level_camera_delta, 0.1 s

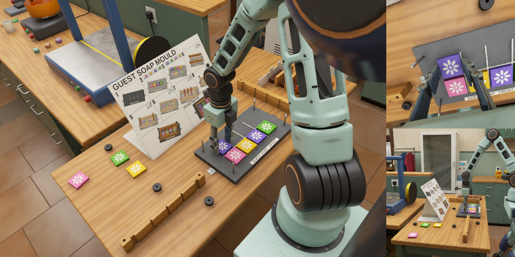R 28 727 651, 0 100 0, 72 0 70, 52. Base. Camera 774, -7 70 71, 100 10 0

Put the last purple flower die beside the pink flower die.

R500500500500500500515 B500500500
